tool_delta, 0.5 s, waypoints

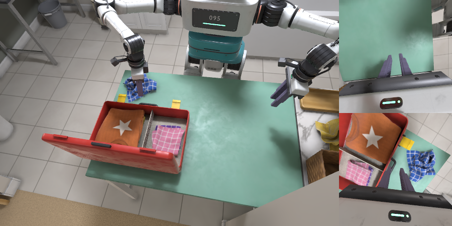R -212 791 593, -11 99 -8, -15 7 99, 31. L 364 770 488, -20 98 4, 19 0 98, 26. Base. Camera 932, -8 86 50, 100 9 0

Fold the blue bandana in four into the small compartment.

R535572526497508472500 L500500500 B500500500
